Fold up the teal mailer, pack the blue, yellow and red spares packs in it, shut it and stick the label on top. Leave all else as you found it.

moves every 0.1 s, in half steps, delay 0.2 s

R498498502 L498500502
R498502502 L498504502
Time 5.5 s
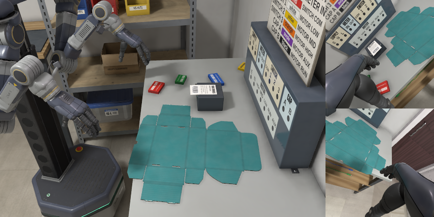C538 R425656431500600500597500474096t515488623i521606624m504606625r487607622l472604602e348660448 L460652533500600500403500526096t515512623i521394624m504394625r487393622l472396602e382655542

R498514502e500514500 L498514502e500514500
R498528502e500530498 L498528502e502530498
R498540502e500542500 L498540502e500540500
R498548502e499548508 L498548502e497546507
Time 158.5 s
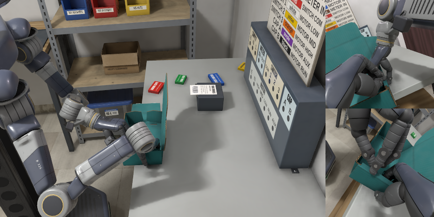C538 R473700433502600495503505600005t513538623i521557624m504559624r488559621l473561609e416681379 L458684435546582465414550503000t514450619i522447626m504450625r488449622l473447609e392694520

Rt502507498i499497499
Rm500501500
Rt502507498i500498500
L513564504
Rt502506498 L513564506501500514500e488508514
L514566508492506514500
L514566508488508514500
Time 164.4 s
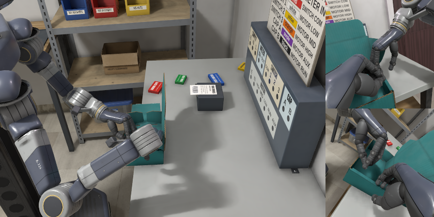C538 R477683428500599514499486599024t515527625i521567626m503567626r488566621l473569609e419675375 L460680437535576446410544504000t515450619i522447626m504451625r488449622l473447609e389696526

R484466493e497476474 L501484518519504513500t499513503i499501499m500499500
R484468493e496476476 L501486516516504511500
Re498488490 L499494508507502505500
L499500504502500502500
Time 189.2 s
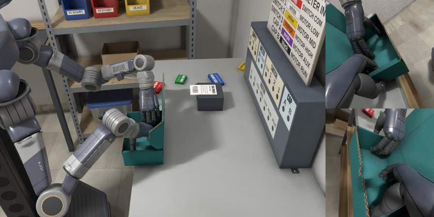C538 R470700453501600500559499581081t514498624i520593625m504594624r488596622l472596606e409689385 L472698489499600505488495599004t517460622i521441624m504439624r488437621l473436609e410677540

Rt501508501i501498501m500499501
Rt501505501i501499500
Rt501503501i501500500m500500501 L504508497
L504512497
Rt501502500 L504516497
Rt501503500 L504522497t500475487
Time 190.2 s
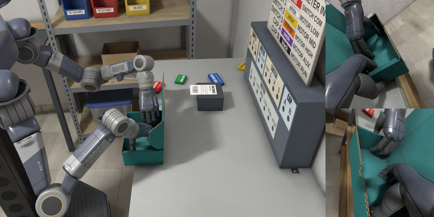C538 R470700453502600500559499581081t514498624i520594625m503595625r488596622l472596606e408689385 L472699489500600504488496599004t516460622i521442624m504440624r488437621l473436609e410678540

Ri501501500
Rt501502500
L506504499500500500500
hold
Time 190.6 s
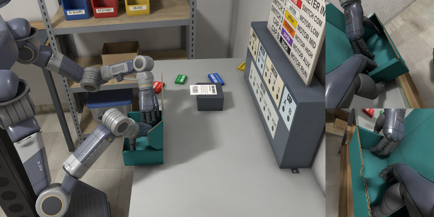C538 R470700453502600500559499581081t514498624i520593625m503595625r488596622l472596606e409689385 L472699488501600504488496599004t516460622i521442623m504440624r488438621l473437609e410678540

Li499514495m500507497r500503499l500501500
hold
hold
L504502499
L504502499500500500500
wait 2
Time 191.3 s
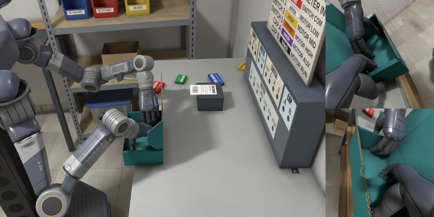C538 R470700453502600500559499581081t514497624i520593625m503594624r488596622l472596606e408689385 L472699489501600504489496599004t516460622i521442624m504440624r487438621l473437609e410678540

L502502500500500500500
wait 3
Lt502481492i500510496m500505498
Lt500494498i500503499m500502499r500501500
Rt501502501 Lt500501500i500499500m500499500r500499500l500499500
Lt500502500i500498500m500498500r500497500l500497500
Lt500503500i500497500m500497500r500496500l500496500
Lt500505500i500496500m500496500r500495500l500495500
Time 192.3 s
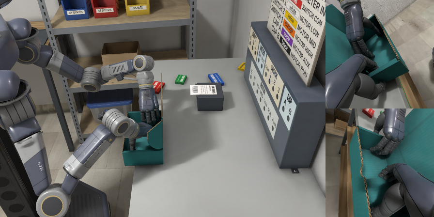C538 R470700453502600500559499581081t514497624i520593625m503594625r488596622l472596606e408689385 L472698489501600504489497599008t516462622i521440624m504438624r487436621l473436609e410678540

Lt500514502i500488501m500489501r500491500l500490500
Lt499514502m500491501r500493500
hold
Lt499505500
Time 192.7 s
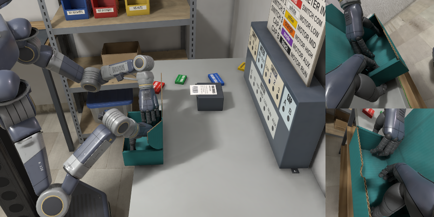C538 R470700453502600500559499581081t514497624i520593625m503594625r488596622l472596606e408689385 L472699489501600504489496599030t516474624i521430625m504428625r487428621l473426609e410678540

hold
hold
hold
L498498498496498503500
L492490499494496503500
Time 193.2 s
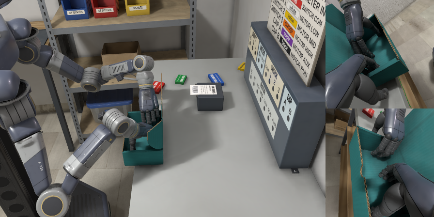C538 R470700453502600500559499581081t514497624i520593625m503594625r488596622l472596606e408689385 L472699489501600504489496599037t515479624i521427625m504427625r487426621l473424609e410678540

L488470500492496501500
L488450500492494499500
L491434504490488502500
L493428507491482506500
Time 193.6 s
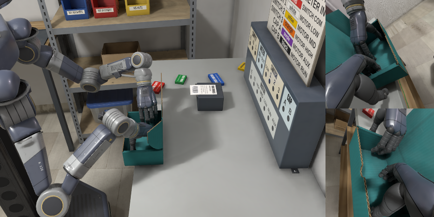C538 R470700453502600500559499581081t514497624i520593625m503594625r488596622l472596606e408689385 L470694489500600499487501599037t515479624i521427625m504427625r487426621l473424609e409679541

L494440511490476512500
L494460513486470515500
L495478515482468515500
L495488517480470514500
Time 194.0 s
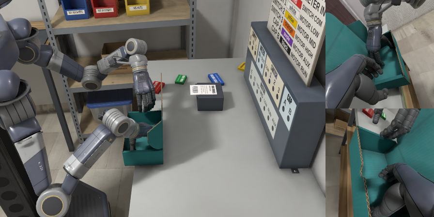C538 R470700453502600500559499581081t514497624i520593625m503594625r488596622l472596606e408689385 L468679491495599489468509594037t515479624i521427625m504427625r487426621l473424609e409678542

L493492518480472512500
L493494518477472510500
L493498518475472509500
L491500520475472507500
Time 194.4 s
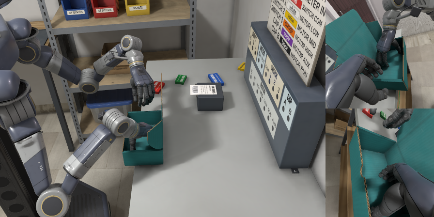C538 R470700453502600500559499581081t514497624i520593625m503594625r488596622l472596606e408689385 L466676493490596474449518584037t515479624i521427625m504427625r487426621l473424609e405682543

L491498520474474505500
L493498519472474503500
L493500518474474503500
L493502518474476503500
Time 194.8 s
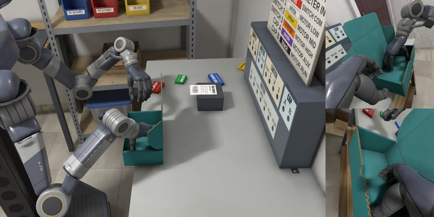C538 R470700453502600500559499581081t514497624i520593625m503594625r488596622l472596606e408689385 L463675498495587451430533564037t515479624i521427625m504427625r487426621l473424609e393691541

L495502517476476504500
L495500515478476504500
L496498513478476504500
L500500512479478506500
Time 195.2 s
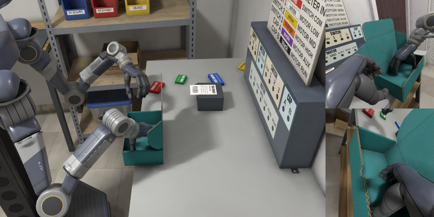C538 R470700453502600500559499581081t514497624i520593625m503594625r488596622l472596606e408689385 L462674501504576436419541543037t515479624i521427625m504427625r487426621l473424609e383697537

L506500511481478509500
L512496510482476513500
L518496511480474516500
L523498512479474516500
